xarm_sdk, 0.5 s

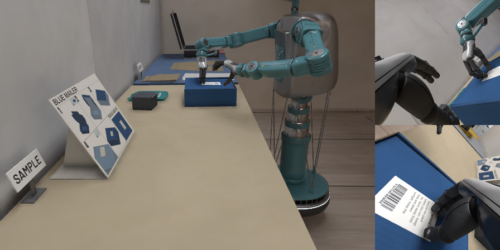R 565 -14 113, 0 -2 -100, 8 100 -2, 31, tips 13 23 125, 21 69 126, 4 69 125. L 477 219 185, 54 -50 -67, -50 45 -74, 80, tips 15 1 124, 21 -94 126, 4 -94 125. Base. Camera 570 1845 503, 5 -94 -34, -100 -4 -2
right.set_servo_cartesian([565.4, -13.9, 113.3, -178.7, 0.3, 175.6])
right.set_gripper_position(276)
right.move_thumb(12.7, 23.0, 124.8)
right.move_index(20.9, 68.9, 125.6)
right.move_middle(4.3, 69.5, 125.1)
left.set_servo_cartesian([477.2, 218.8, 185.3, -132.3, -0.5, -132.5])
left.set_gripper_position(706)
left.move_thumb(14.8, 0.9, 124.4)
left.move_index(21.4, -93.9, 125.7)
left.move_middle(3.7, -93.9, 125.2)
base.move(0.0, 0.0, 0.0)

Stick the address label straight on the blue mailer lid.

right.set_servo_cartesian([562.1, -14.9, 105.5, -178.7, 0.1, 176.0])
right.set_gripper_position(269)
right.move_thumb(14.6, 24.0, 124.3)
right.move_index(21.2, 70.5, 125.1)
right.move_middle(4.3, 69.4, 125.1)
left.set_servo_cartesian([477.3, 218.8, 184.9, -132.3, -0.5, -132.5])
left.set_gripper_position(702)
left.move_thumb(14.9, 0.2, 124.4)
left.move_index(21.4, -94.1, 125.6)
left.move_middle(3.8, -94.1, 125.2)
